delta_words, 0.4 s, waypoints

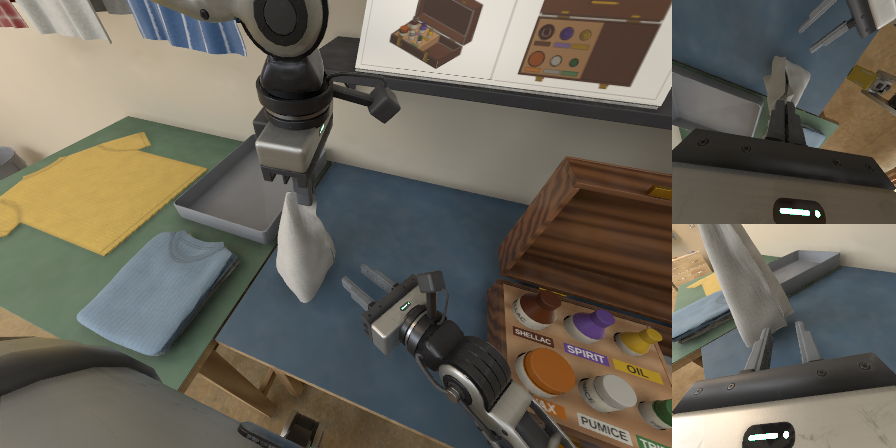R 39 400 235, -59 27 76, 79 -1 62, 33. L -41 238 270, -3 99 11, -23 11 -97, 2. Base. Head 20 48. Camera 495, 0 74 67, 100 0 0

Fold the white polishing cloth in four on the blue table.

R left 5 down 4 away 16 tipaway 1 cw 1 tipleft 1 close 5 L up 1 ccw 7 tipright 1 close 2 B500500500
